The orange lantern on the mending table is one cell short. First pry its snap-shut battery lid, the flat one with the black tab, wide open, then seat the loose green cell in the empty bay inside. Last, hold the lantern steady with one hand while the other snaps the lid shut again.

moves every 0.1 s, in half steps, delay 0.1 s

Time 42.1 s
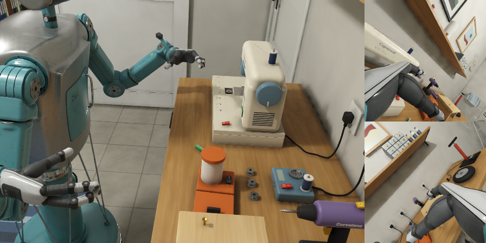C532 R454607378580502560560509420096t515488623i521606624m504606625e392664410 L506617531485503401403520515096t515512623i521394624m504394625e432665588

hold
Rm500498500
Ri498500500m500481499
Ri496500500m500456485
Ri495500500m501444462
Ri496500500m502457456
Rm502480467
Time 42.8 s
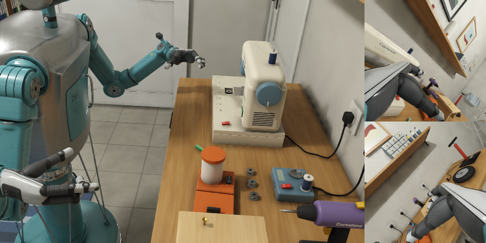C532 R454607378580502560560509421074t515488623i516605624m505549593e392664410 L506617531485503401403520515096t515512623i521394624m504394625e432665588

hold
Rm501498493
Ri500497501m500500495
R517502507t500506501i500489501
R542506515t500511501i500484501
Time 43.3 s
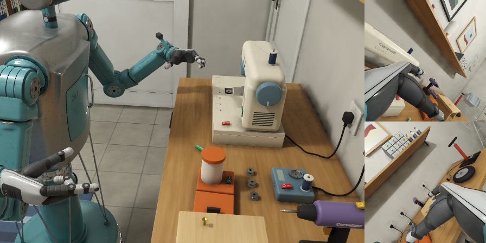C532 R456608378580502560560509421069t515489623i516601625m506543575e393664410 L506617531485503401403520515096t515512623i521394624m504394625e432665588

R544508515t500512501i500486500
R523504508t500513500i500488500
Rt500513500i500487500
R500500500t500513500i500487500
Rt500513500i500488500
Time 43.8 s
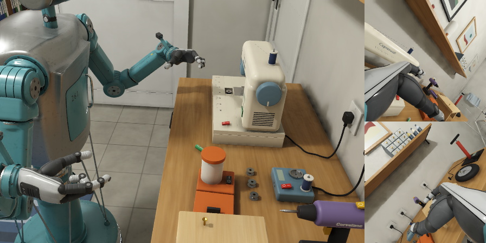C532 R461608380580502560560509421038t515509624i516579625m506544574e395665412 L506617531485503401403520515096t515512623i521394624m504394625e432665588

Rt500511500i500489500
Rt500510500i500496500
R500498500t500509500i500496500
R504494501505500497500t500501500i500496500
R508488503509500493500t501512497i502483496m500500498
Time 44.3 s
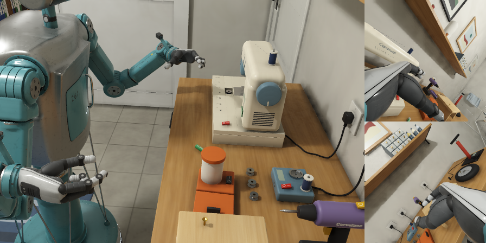C532 R462608380580500560560510421019t515523624i516569625m506544574e395665412 L506617531485503401403520515096t515512623i521394624m504394625e432665588

R513480504514498488500t500503500i499499500m500500501e508502503
R519470507521496483500t500510498i500493498m500500499e506502503
R523462508530494479500t501518495i501487495m500500497e508502503
R525452510537494474500t499498501i499505501m500500501e513504506
R525446510545490471500m500500502e517504509
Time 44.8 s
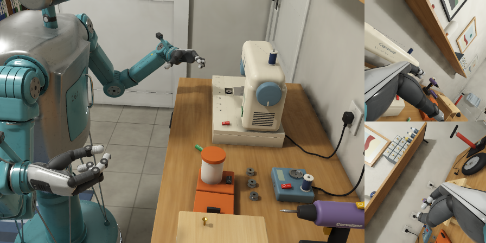C532 R467598382575474560565517426000t516538621i517554622m506544572e398666412 L506617531485503401403520515096t515512623i521394624m504394625e432665588

R523440510552486466500t499488503m500500502e519504509
R521434508559482463500e521504510
R519432507565476462500e525504510
R515432505572470459500e526504512
R510436500578464456500e526504514
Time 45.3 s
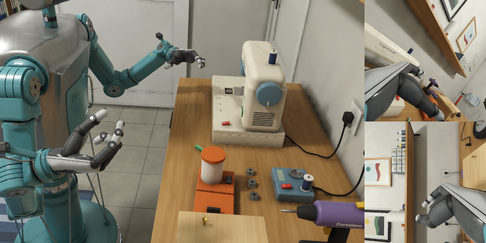C532 R471579383547423543584526453014t515526624i515567625m506544574e403667414 L506617531485503401403520515096t515512623i521394624m504394625e432665588

R507440495584458455500e528504515
R506448489589450454500e530504515
R507460485591442452500e532502517
R510474479593436451500e532500517
R514488478594432449500e532500517
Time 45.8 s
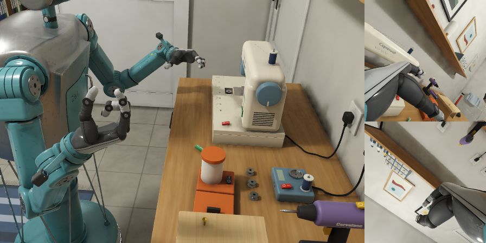C532 R471566378501402479599499512015t515526624i515567625m506544574e412667418 L506617531485503401403521515096t515512623i521394624m504394625e432665588

R522502479596426447500e532500517
R531518485596424447500e532498517
R540530490596422445500e531498519
R547542500595422441500e532498517
R555552511595426441500e530496517
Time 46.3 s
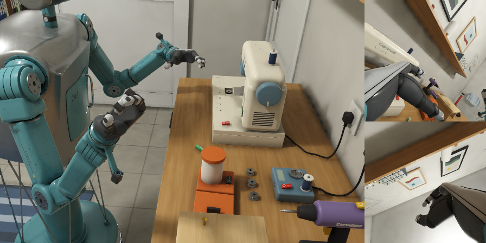C532 R480573372504455411558428539015t515526624i515567625m506544574e420667423 L506617531485503401403520515096t515512623i521394624m504394625e432665587

R561560524595430443500e529496519
R562562539595434443500e529494519
R563566551592440444500e528494517
R561570561592446448500e526494516
R560572569591454452500e526494514
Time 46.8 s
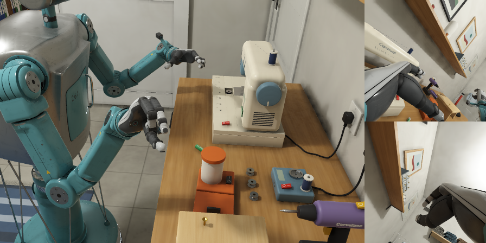C532 R498592383553519417502402478015t515526624i515567625m506544574e428666428 L506617531485503401403520515096t515512623i521394624m504394625e432665587

R555574572588462460500e523492510
R551578571584470467500e517492505
R545584568579476477500e514492500
R538588563574484484500e511494496
R530588554566490493500e508494489
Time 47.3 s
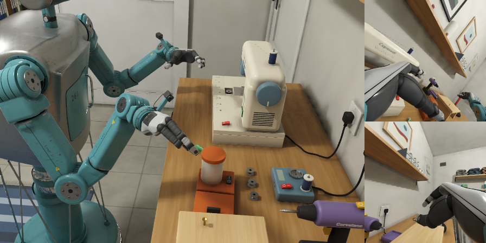C532 R512615403579547460492444418015t515526624i515567625m506544574e432664429 L506617531485503401403520515096t515512623i521394624m504394625e432665587

R521588544559496498500e504494487
R514586535552500503500e501496484
R508582526545504508500e499496482
R503574521537508510500e499496484
R498564514531508509500e498496486
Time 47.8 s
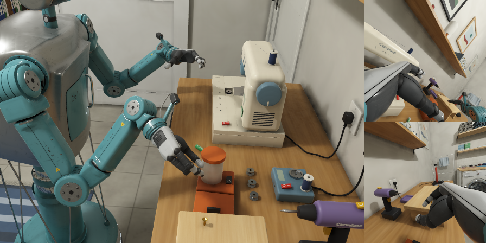C532 R516637412578560483491485402015t515526624i515567625m506544574e432663425 L506617531485503401403521515096t515512623i521394624m504394625e432665588

R494554509525508508500e498498486
R493542507519508507500e498498488
R495530505511506506500e499498492
R495516503508504503500e499498496
R498508500
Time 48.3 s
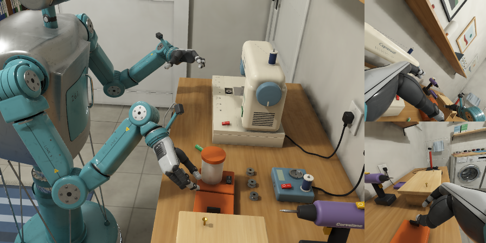C532 R514647415574566488485500401015t515526624i515567625m506544574e431662423 L506617531485503401403520515096t515512623i521394624m504394625e432665588

hold
hold
hold
R511524496496500501500e491512519
R524548492491500503500e482516525
R528560492491498503500e482512513
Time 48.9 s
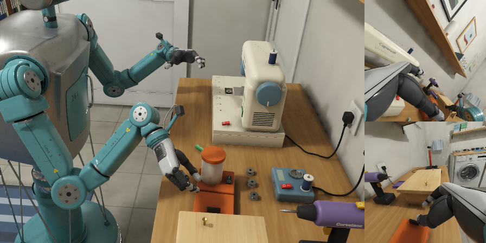C532 R515651414573567488485498401015t515526624i515567625m506544574e429664425 L506617531485503401403520515096t515512623i521394624m504394625e432665587

R528556492492498501500
R526552492492500501500
R523546494492500501500
R519536495
R517528495496500499500
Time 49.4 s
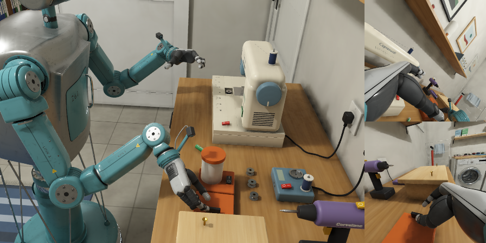C532 R522665411572567483485491402015t515526624i515567625m506544574e427665426 L506617531485503401403520515096t515512623i521394624m504394625e432665588

R512520498
R508514499
R504506499
hold
R502502500500500502500
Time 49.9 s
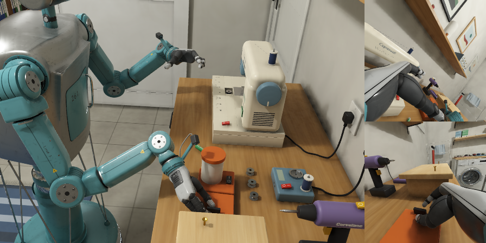C532 R525668411573566482485490402014t516526624i515567625m506544574e428665426 L506617531485503401403520515096t515512623i521394624m504394625e432665588

hold
R500502500
Rt499504500i500495500
hold
Ri500495500
Rt499503500i501495500
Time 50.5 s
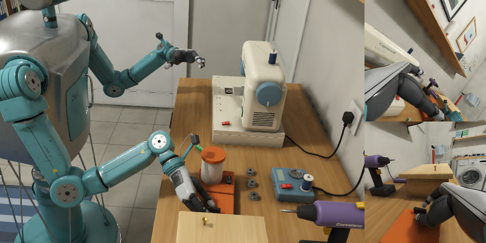C532 R525668411572567482485489402009t516529624i515563625m506543574e428665427 L506617531485503401403520515096t515512623i521394624m504394625e432665588

Rt499503500i501495500
Rt499503500i501495500
Rt499503500i500495500
Rt499503500i500495500
Rt498504500i500495500
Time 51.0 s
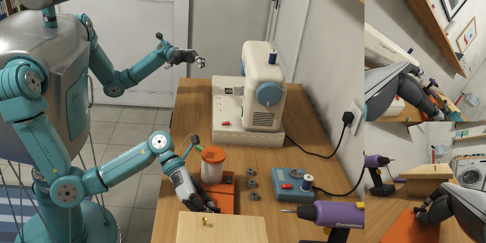C532 R525669411572567482485489402002t516533624i516557626m506543574e428665427 L506617531485503401403520515096t515512623i521394624m504394625e432665588

Rt499499500i501495500
Rt499503499i501496498
Rt500507498i502493497m500500497
Rt500506498i501496497
Rt499507498i500495498m500500497
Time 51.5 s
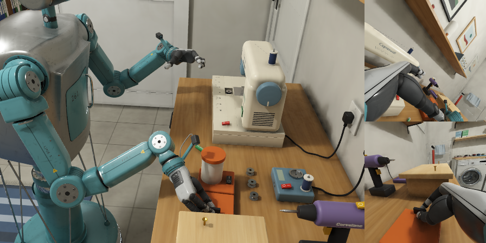C532 R525669411572567482485489402000t516534624i517553625m506544572e428665427 L506617531485503401403520515096t515512623i521394624m504394625e432665588

R500496500498500500500m500500497
R502488502496500499500t499505499m500500497
R501480506492500501500
R503476509488500500500m500500497
R502476512484498499500
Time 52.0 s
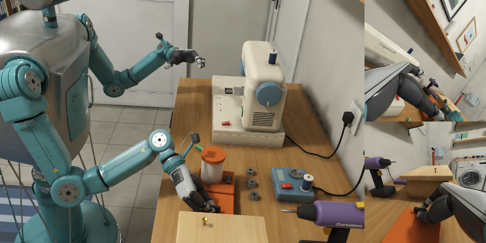C532 R525666412572566479485485402000t515535624i516554625m506544568e429664427 L506617531485503401403520515096t515512623i521394624m504394625e432665588

R502474514482498501500e511494496
R501472518480500501500e513492496
R503474521480500499500t502506498m500501499
R503480519482498499500
R504486515488498500500
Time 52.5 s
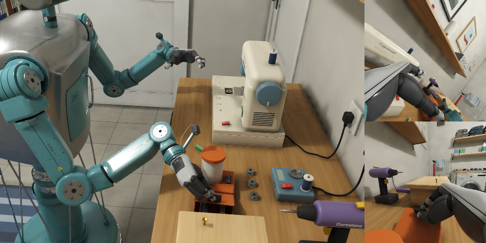C532 R525659415572562469486469406000t515534624i516553625m506544566e432663427 L506617531485503401403520515096t515512623i521394624m504394625e432665587

R503490509492500501500
hold
R500500500500500500500
hold
hold
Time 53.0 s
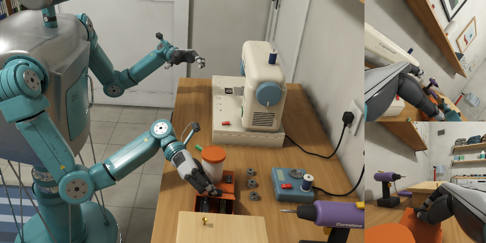C532 R526657417572560466486464408000t515534624i516553625m506545566e433663427 L506617531485503401403520515096t515512623i521394624m504394625e432665587

hold
R498500500501498496500t501503499i500498499
R496500501499496494500t499500500i500499500
R496500501499496492500t500499500i500501500
R496500501501496492500t500499500i500502500
R492498501508488501500t501498500i500503500
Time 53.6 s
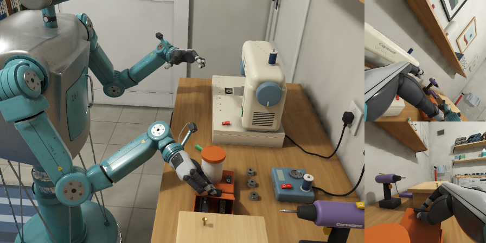C532 R525657417576557468487465407002t514532624i516554625m506545566e430664426 L506617531485503401403520515096t515512623i521394624m504394625e432665587

R488494500514478511500t500497500i499503500
R484490499520474515500t501492500i499512500m500499503
R484490501520474515500t500487500i499516500m500499505
R482494499518470513500t500483500i499520500m500501504
R480500497519468509500t500482500i499520500m500501504e465494452
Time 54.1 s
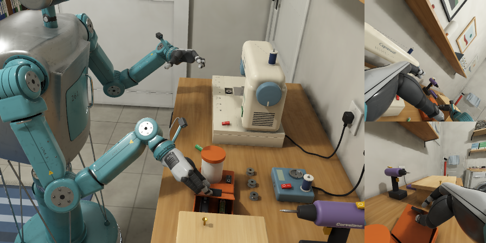C532 R521656418573568495512479403022t515520624i515571625m506544570e424664419 L506617532485503401403520515096t515512623i521394624m504394625e432665587

R479502494517468507500t501486500i500515500m500500502
R479504494515466505500t500493500m500499504
R479506494515466505500t500498500
R479508494515466505500
R481512495512464504500
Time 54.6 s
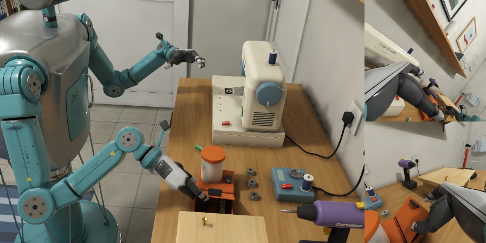C532 R515657418567570526542495409042t515508624i515585625m506544574e413661406 L506617531485503401403520515096t515512623i521394624m504394625e432665587

R482516497510464502500
R487512504508464501500
R492506509504464503500e478464450
R499496518499462504500e494458450
R502488525499462504500e509460457
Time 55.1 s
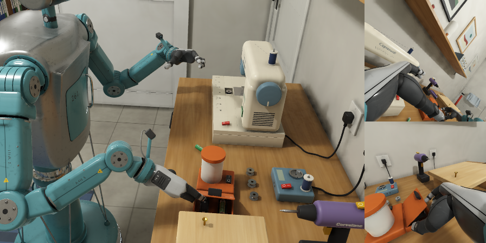C532 R512659421552570549569500428042t515508624i515586625m506544574e405653393 L506617531485503401403520515096t515512623i521394624m504394625e432665588

R505476533500462502500e520462465
R508470538498464502500e529464470
R507472542497470504500
R505478541497476504500
R504488535498484502500
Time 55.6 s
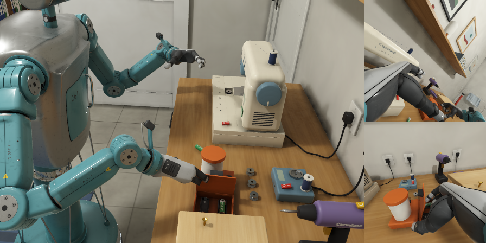C532 R513653431534572561587501451042t515508624i515586625m506544574e412645387 L506617531485503401403520515096t515512623i521394624m504394625e432665587

R504494527498490500500
R503498517
hold
R500500500
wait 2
Rt500499500i500501500
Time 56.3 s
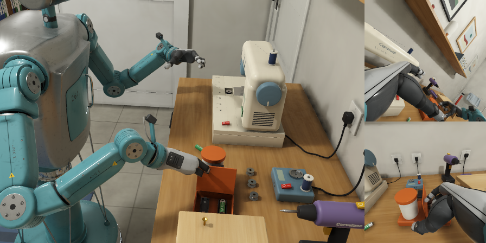C532 R513652435531572561589500455042t515508624i515586625m506544574e414645388 L506617531485503401403520515096t515512623i521394624m504394625e432665588

Rt500495501i500506501
Rt500488500i500513500
Rt500484499i500515499
Rt500485498i500513498
Ri500508498
hold
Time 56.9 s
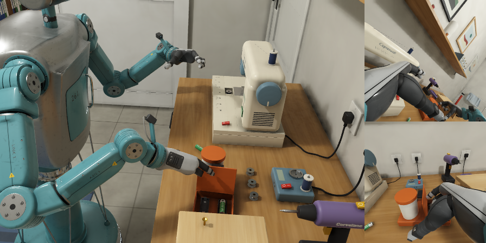C532 R513652435531572561589500455071t515489623i515605624m506544574e414645388 L506617531485503401403520515096t515512623i521394624m504394625e432665588

hold
hold
R497476491498496500500t500505502i500494501
R494452487492490499500t500511501i500489500
R500434512486482500500t500511501i500490500
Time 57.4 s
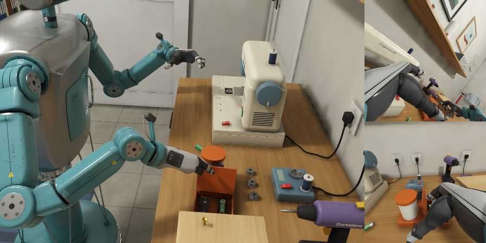C532 R513648433529574561590499457064t515491624i515596627m506544574e415642386 L506617531485503401403520515096t515512623i521394624m504394625e432665588

R511430544480474501500t500512500
R516440561478472500500i500493490
R516456563478470498500i500489483
R514478563478470498500i501489483
R514496565478470500500t500504494i501491490
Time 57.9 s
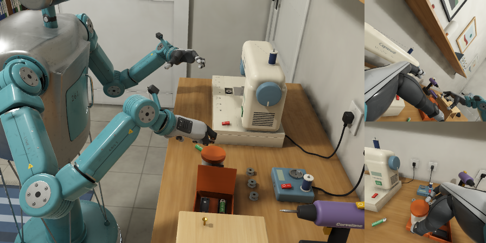C532 R516635447516585551598493482043t515504624i516579611m506544574e434635389 L506617531485503401403520515096t515512623i521394624m504394625e432665587

R515512565478472500500t501510486i502490497
R515522565478472498500t501511483i501493499
R514532563478470498500t501510487i501495500
R514538563476470498500t500509493i500496500
R514544563476472498500t501510498i500497500
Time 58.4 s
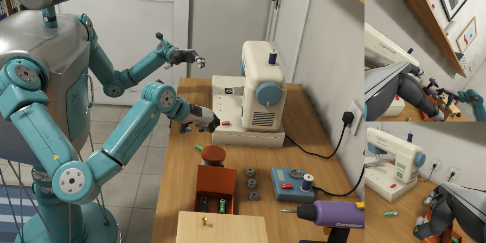C532 R519642463504594534599492510023t516518607i517569608m506544574e447635399 L506617531485503401403520515096t515512623i521394624m504394625e432665588

R514548565478472498500t500500499
R514550565478470498500t500501499i501496498m500500498
R514550565478470500500t500501500i500500501m500499500
R512550565478472500500t500502500i500501500m500500501
R510552562478472498500t501504500m500500501
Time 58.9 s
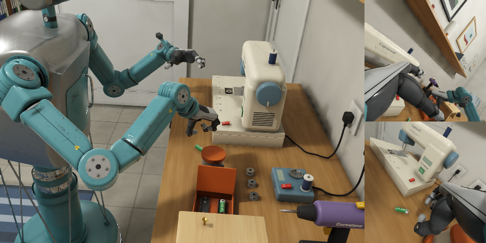C532 R522655480498599514593497537017t517523606i517567608m506543574e457635413 L506617531485503401403520515096t515512623i521394624m504394625e432665588

R509558554482476497500t500501499i500498499
R509564542486482498500t501502500i500500501
R504556523492490499500t500501500i500499500
R501542508t500504500i500497499m500500498
R500524500500500500500t500501500i500501500m499500500
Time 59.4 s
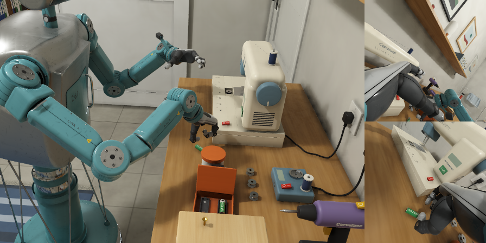C532 R524669488498600503586500550014t517526606i517566607m506544574e459638421 L506617531485503401403520515096t515512623i521394624m504394625e432665588

R500512500
R500506500m500500501
hold
hold
hold
R498520500
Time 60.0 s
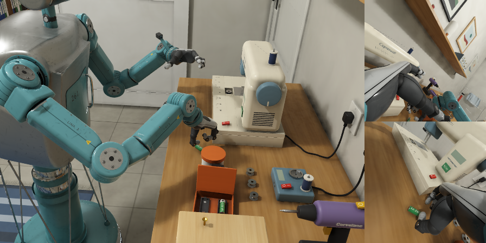C532 R524671488498600503587501550014t517526606i517568608m506544574e458639421 L506617531485503401403520515096t515512623i521394624m504394625e432665588

R498540500
R498544500
R500534500
R500524500500498500500
R500514500
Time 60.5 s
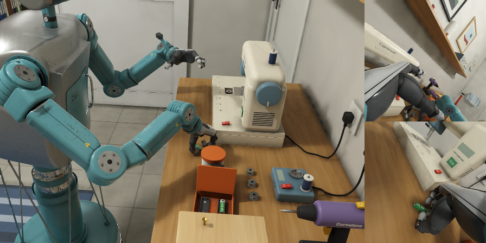C532 R524680488497600503587501550014t517526606i517568608m506544574e456642421 L506617531485503401403520515096t515512623i521394624m504394625e432665588

R500506500
hold
hold
Rt500505500i500495500
hold
hold
